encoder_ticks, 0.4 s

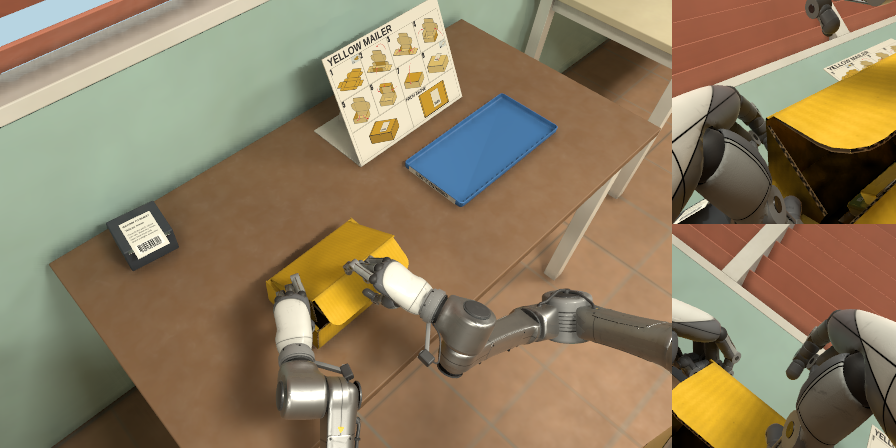R joints 41 19 -51 114 -29 -68 58, 664 27 956, 78 13 -61, 58 20 79, 30, tips 14 19 122, 16 82 123, 7 47 81, -11 44 71. L joints 30 31 -26 107 28 -33 23, 742 107 888, 56 -48 -68, -61 32 -72, 27, tips 15 -21 121, 16 -82 123, 7 -47 80, -11 -44 71. Torso joints 592. Base. Camera 263 456 1901, 44 -42 -79, -69 -73 0
2514,2260,1468,3343,1713,1274,2707,30,14,19,122,16,82,123,7,47,81,-11,44,71,2395,2397,1747,3266,2362,1676,2306,27,15,-21,121,16,-82,123,7,-47,80,-11,-44,71,592,0,0,2048

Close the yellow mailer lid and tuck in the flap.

2518,2247,1464,3326,1706,1280,2711,30,15,18,122,16,82,123,7,47,81,-11,44,71,2389,2390,1747,3258,2357,1690,2301,34,14,-12,122,17,-79,123,7,-47,80,-11,-43,70,592,0,0,2048
